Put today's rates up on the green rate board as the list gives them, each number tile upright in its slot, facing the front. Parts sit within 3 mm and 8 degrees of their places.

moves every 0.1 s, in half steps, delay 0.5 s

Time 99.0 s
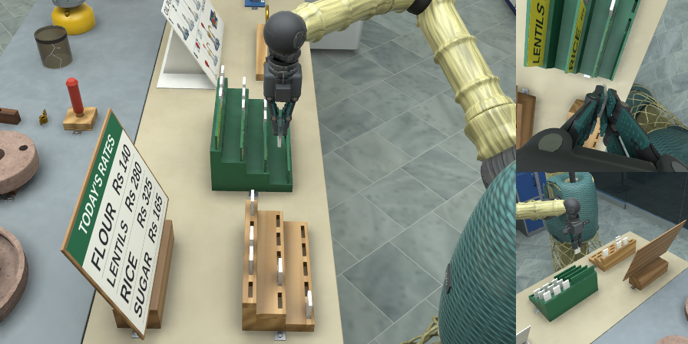C543 R517701514500600499600500499006e609658586

R514550587
R512570571
R506580551
R503582530
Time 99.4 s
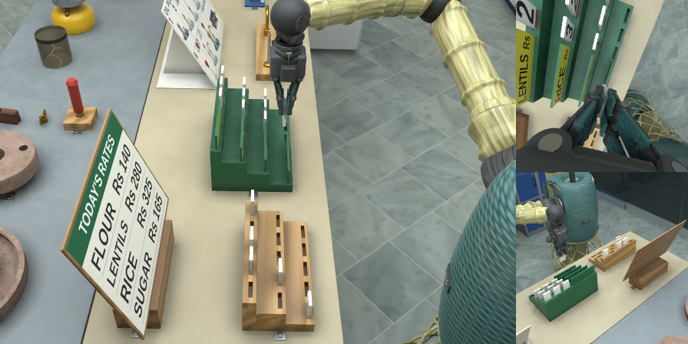C543 R520704534500600499600500499006e623668593

R501574514
R501560504
R501544502502500499500
R500528500
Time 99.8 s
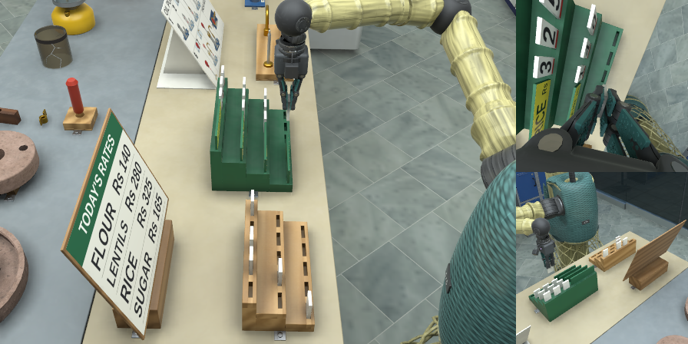C543 R523718550501600499600499499006e632679598

R500514497
R500504497
hold
hold
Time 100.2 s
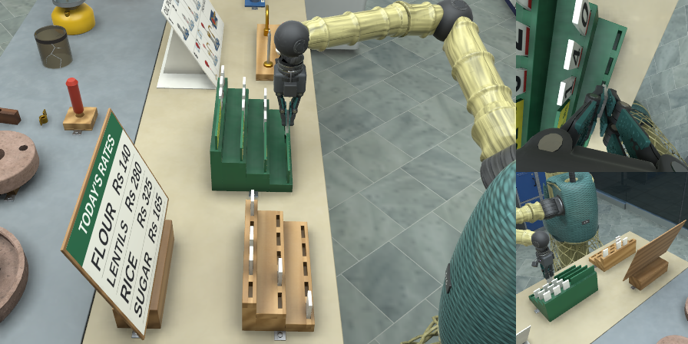C543 R524732552501600500600499499006e634683599

hold
hold
hold
hold
R500506497
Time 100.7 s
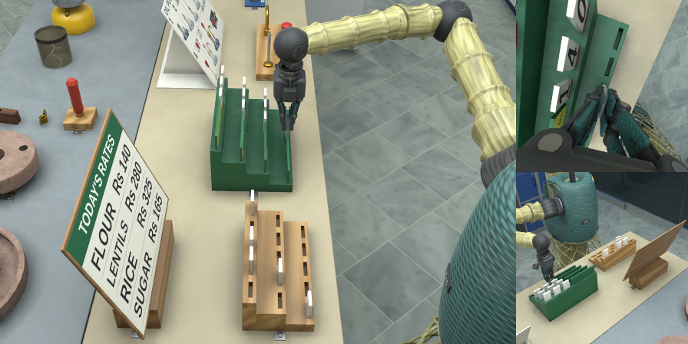C543 R524734552501600500600499499006e634683599

R500514497
R500520497e502514503
R500522497
R502520499498500501500
R502514499
hold
R500502497
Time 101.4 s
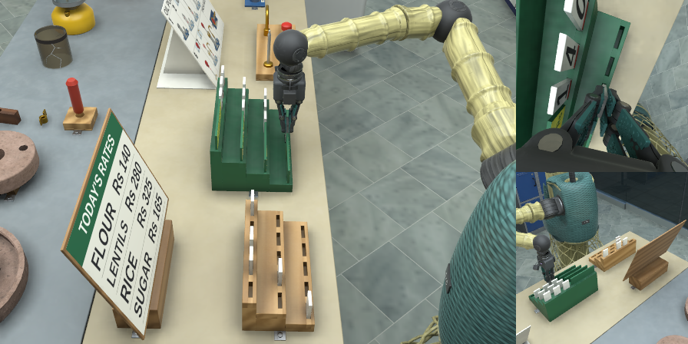C543 R524737552501600500600499499006e633684599

hold
hold
R499502498500500500524
hold
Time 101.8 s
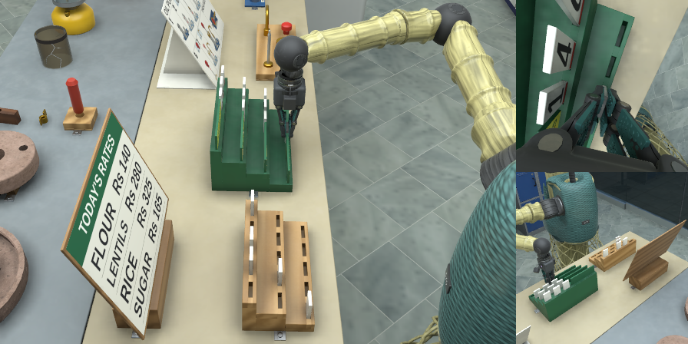C543 R524740552500600500600500499006e634686599

hold
R502498499
R502488499
R502472499
R500452497
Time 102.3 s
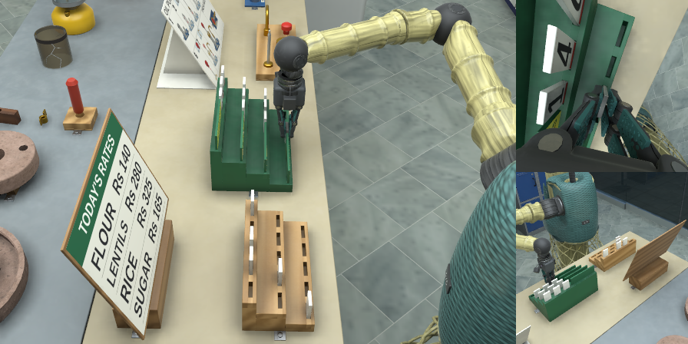C543 R523741552501600500600499499028e634686599

R498436494
R494424479
R488422459
R483434438e456460486
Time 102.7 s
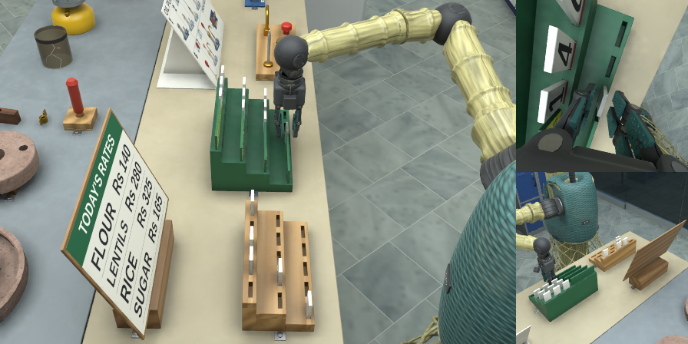C543 R524738552501600500600499499030e634685599

R477460417e444460483
R474480407e437456477
R471486404e435456474
R473488402e432460471
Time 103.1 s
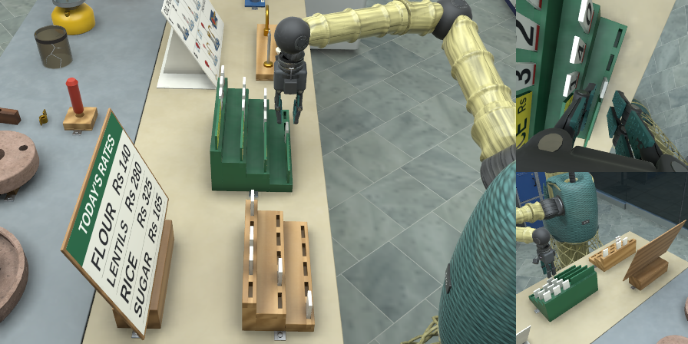C543 R522722547500600500600500499030e631678597

R474490401e433460468
R473490402e433460466
R473488402e432460461
R473488402e433462458
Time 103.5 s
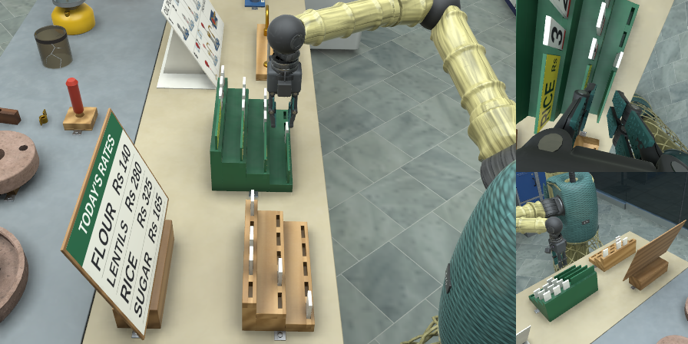C543 R517716528501600500600499499030e617669592

R473488402e433464456
R471490404e432464451
R473490402e434464447
R474492407e438472449
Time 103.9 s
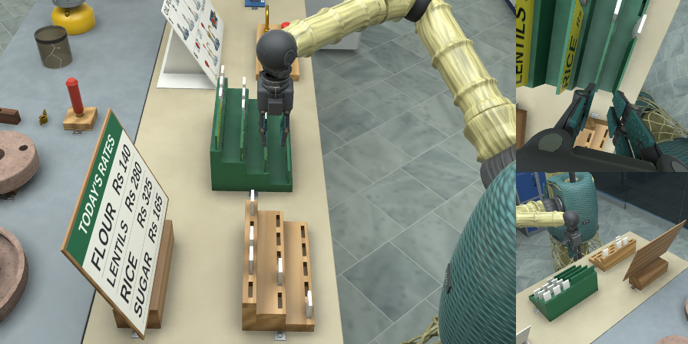C543 R511713507501600500600499499030e602659584

R475498415498500501500
R479506430
R484510447
R490514465
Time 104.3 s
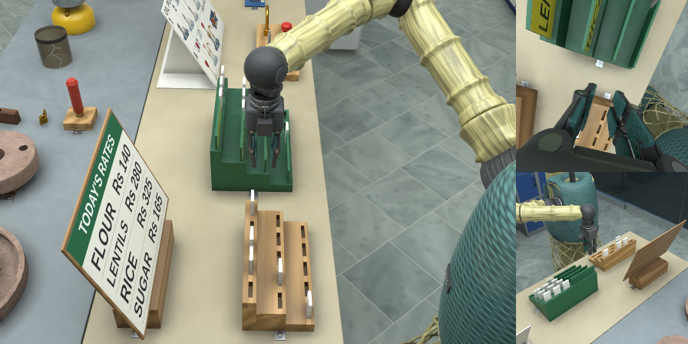C543 R505711485501600500600499499030e586651573

R497518482
R499514496e494514505
R500506500e498512507
Re501504504
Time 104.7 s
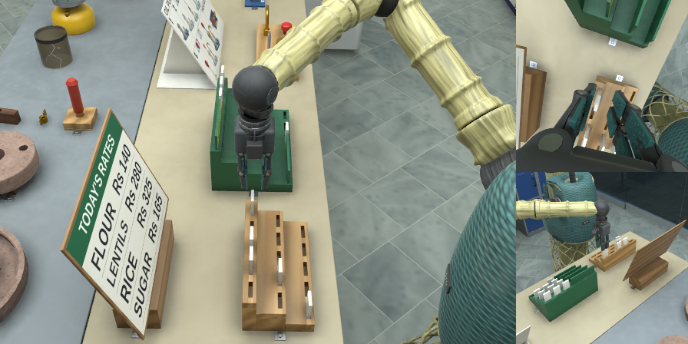C543 R500712469501600500600499499030e575646563

hold
hold
R502520499498500501494
R502540499497500500488
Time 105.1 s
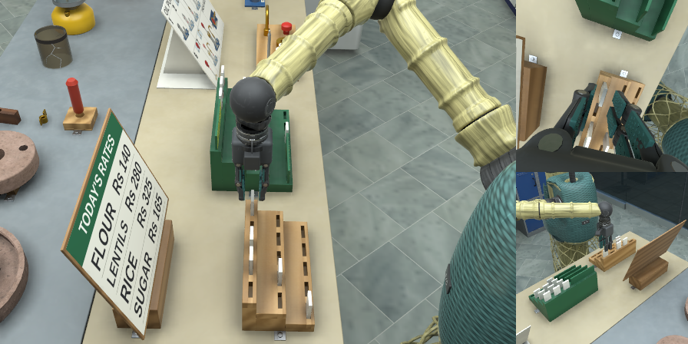C543 R500715467500600500600500499030e573648562

R500540500
R500528500
R502514499
hold
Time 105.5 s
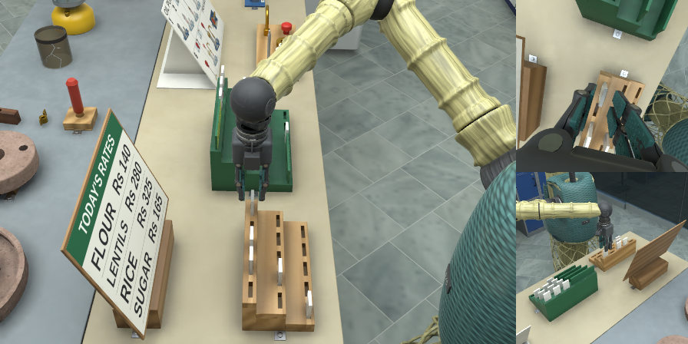C543 R500716467500600499600500499026e573648562

hold
R500498500501500502482
hold
hold
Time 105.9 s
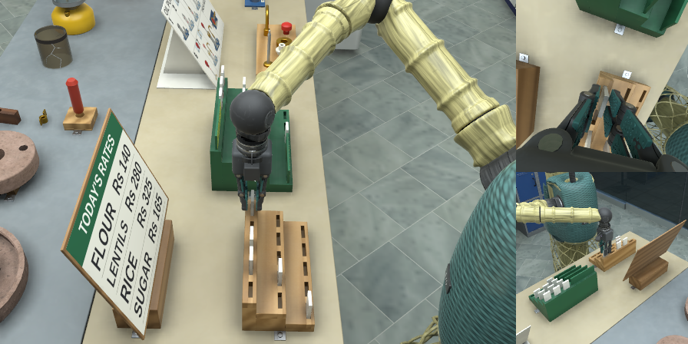C543 R500723467501600498600499499018e572651563

hold
R500496497
R502480499
R501462502e507490500
R502442509e515488503
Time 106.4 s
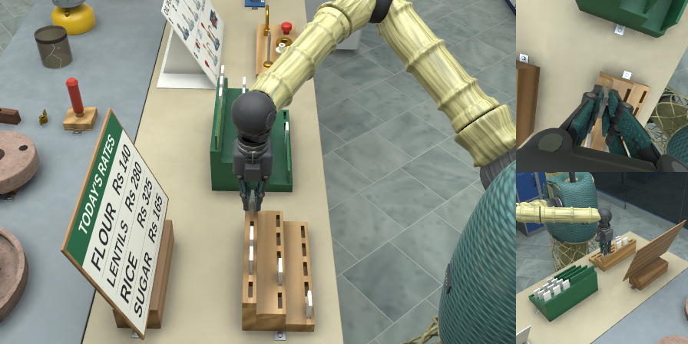C543 R500723467500600499600500499006e572650563

R505432524e526482508
R515436552e545490526
R521454580e560506545
R524480600500500497500e567522554
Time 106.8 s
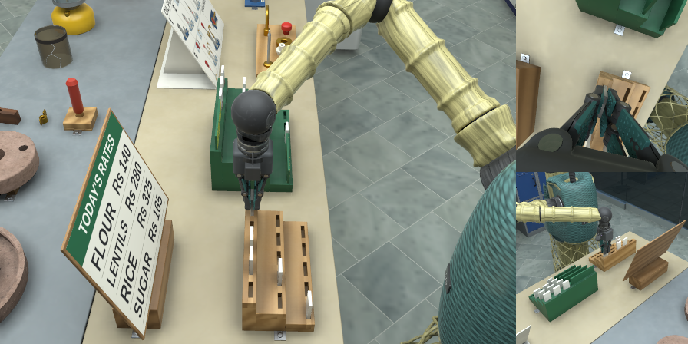C543 R500720467500600499600500499006e573649563

R523500606e568532556
R525510605e567538554
R526514603e567540552
R526516603e567542547
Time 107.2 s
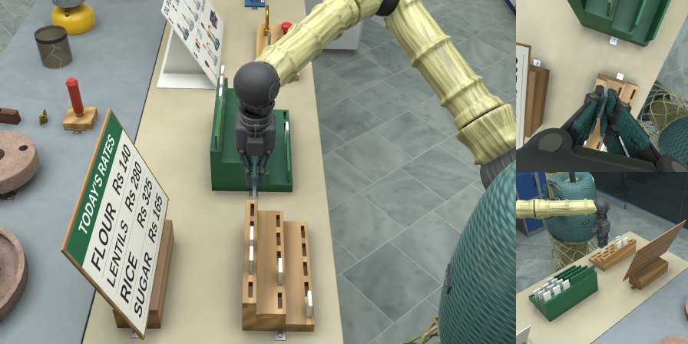C543 R502706476500600499600500499006e583647569

R525516605e568542543
R525516605503500500500e568542539
R526516603e565544536
R526516603e564544531
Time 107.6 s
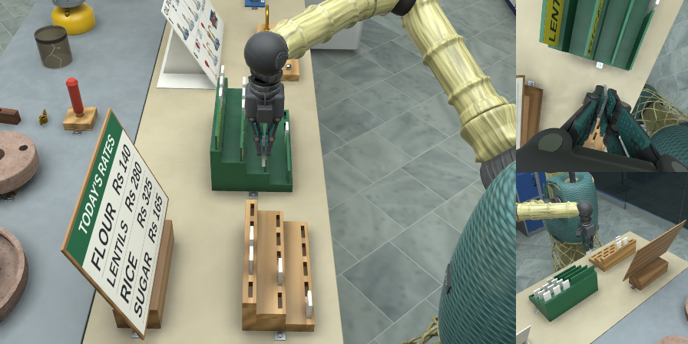C543 R508706502500600498600500499006e599656581

R525516605e561542527
R525516605e561542524
R525516605e556542520
R524524600e551542517
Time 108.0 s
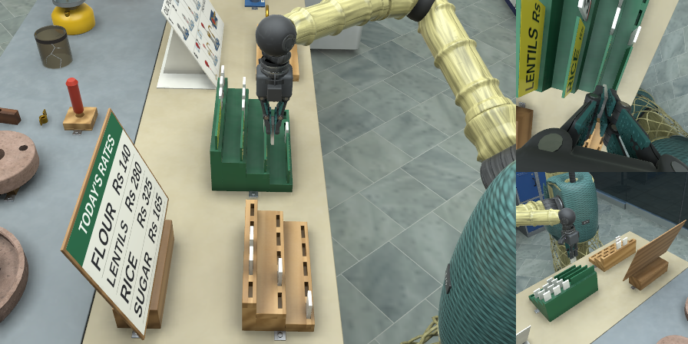C543 R513709522500600499600500499006e614666591

R522536594e547544515
R516554571
R510568543
R505566519
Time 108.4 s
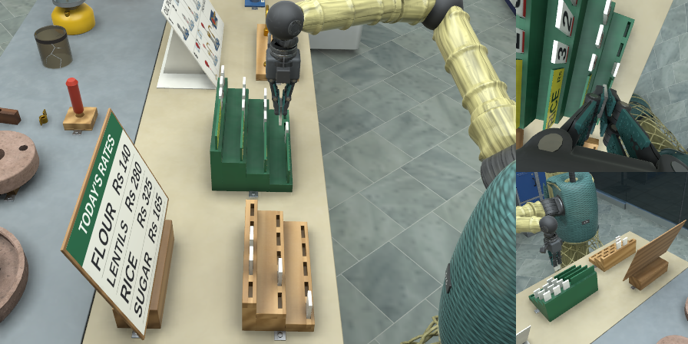C543 R519713546500600499600500499006e628676596

R502554506
R500538500502500499500
R499524498
R499510498
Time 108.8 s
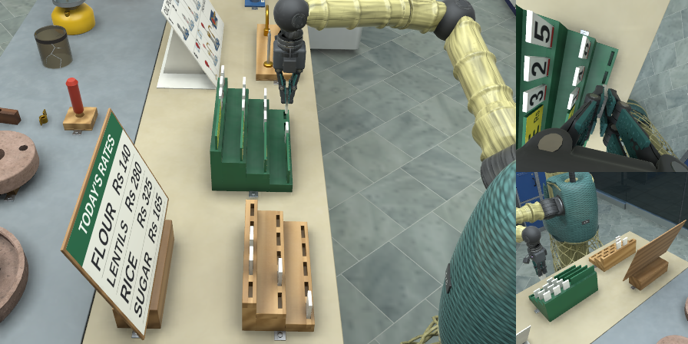C543 R523723564500600499600500499006e637684599

hold
hold
hold
R499504498
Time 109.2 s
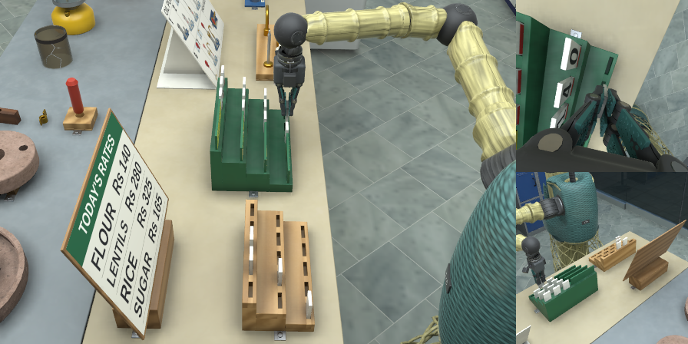C543 R524734566501600500600499499006e638687600

R499512498
R500520497
R500524497
R500520500
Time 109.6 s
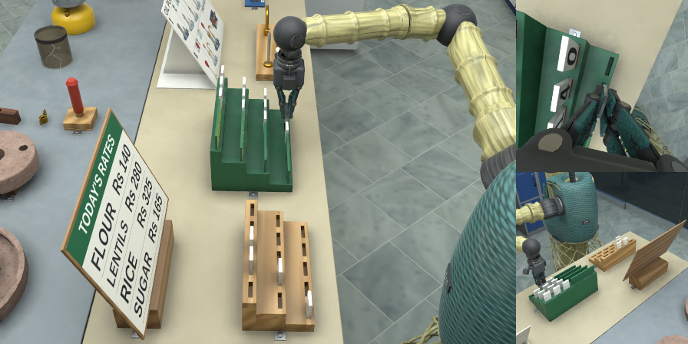C543 R524735566501600500600499499006e638687600

R500514500
R500508497
R500502497501500502500
hold
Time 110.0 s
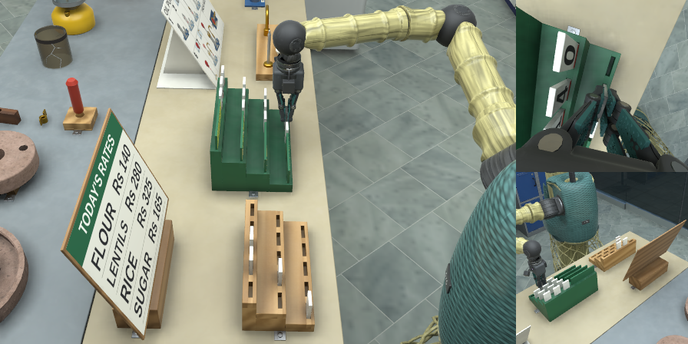C543 R523739565501600500600499499006e638688600

hold
R500498500500500500524
hold
hold
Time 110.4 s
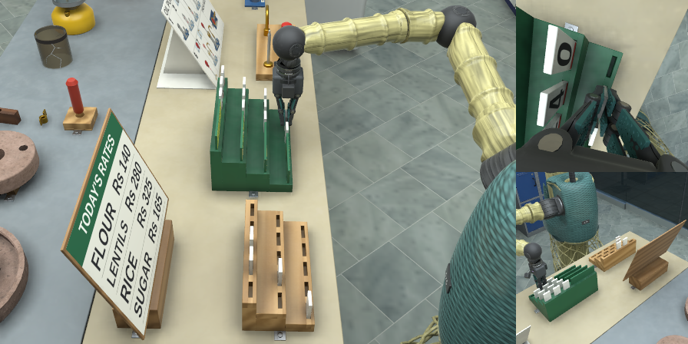C543 R523741565501600500600499499006e638688600

R500500497
hold
hold
R500488500
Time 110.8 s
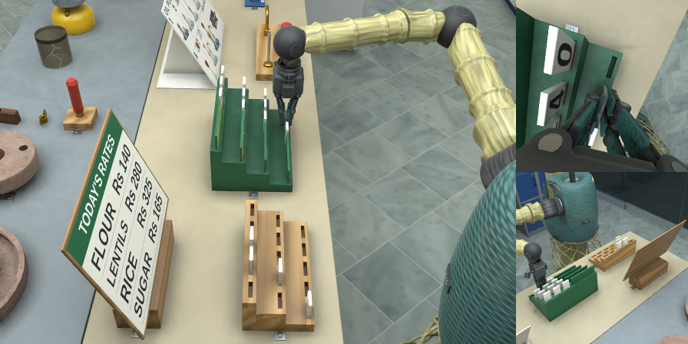C543 R523741566501600500600499499027e638688600

R502472499
R499450496
R500432493
R496428475e484478495
R491438446e468470492
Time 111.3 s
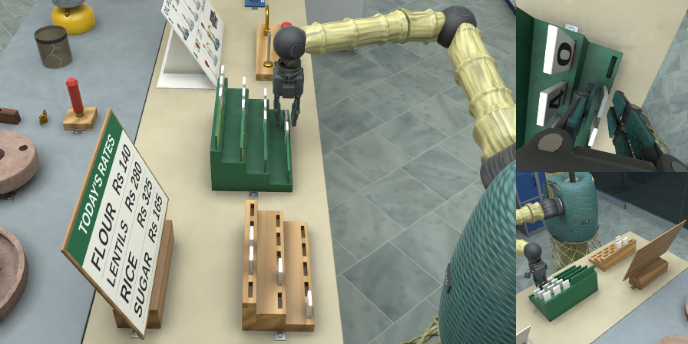C543 R524741565501600500600499499030e638688600

R486456420e456464488
R481474403e450466488
R482486395
R484490397
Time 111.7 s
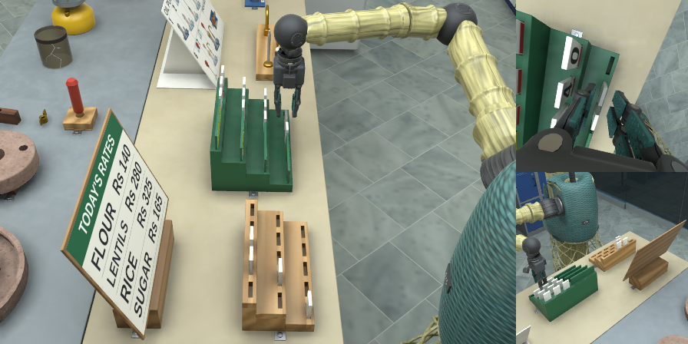C543 R523729564500600500600500499030e637684599

R484488397
R482488395
R482490395e436464473
R481490396497500500500e434466470
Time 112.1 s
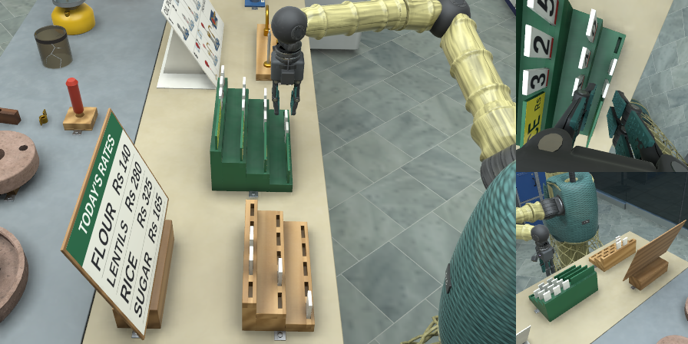C543 R520720543501600501600499499030e626676596

R481490396e433462466
R482490395e432460461
R484490394e431460457
R482490395e432462454
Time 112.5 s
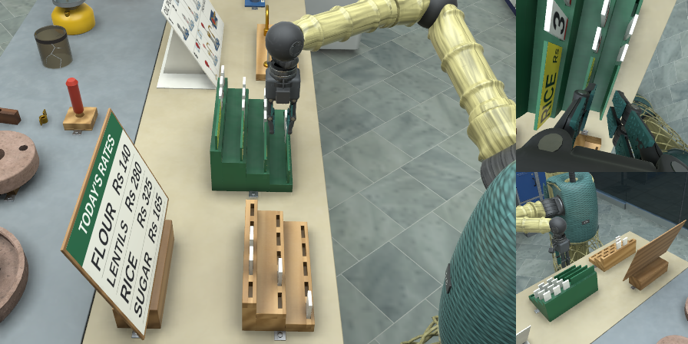C543 R516718520501600501600499499030e613667591

R481490396e431464450
R481490396e433464446
R482490395e433466443
R482490395e435468439
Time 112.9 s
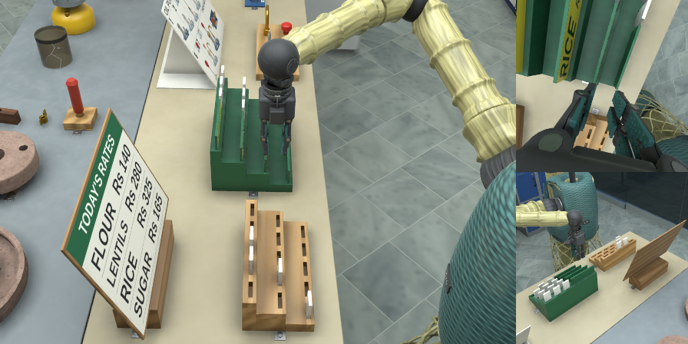C543 R513716500501600500600499499030e597657582

R481490396e437468435
R481490396498500501500e439470431
R482490395e441472429
R484490397e441476427
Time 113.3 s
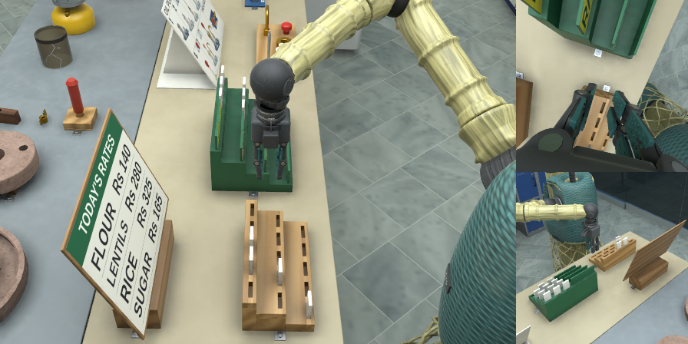C543 R509713478501600500600499499030e582649569

R483494402e447480427
R485500411e453486433
R487506424e460492445
R489512440
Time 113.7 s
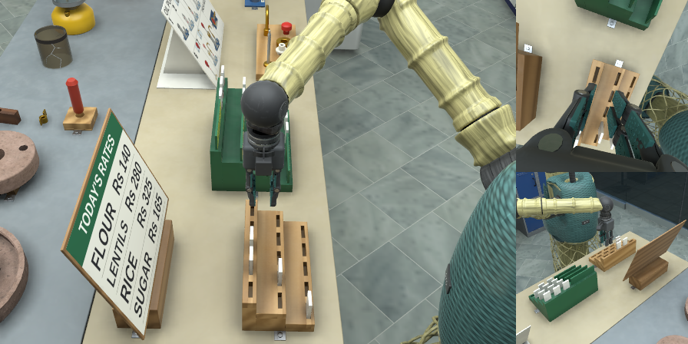C543 R504711452501600500600499499030e568642553

R494516462
R497516482
R499512496
R500506500
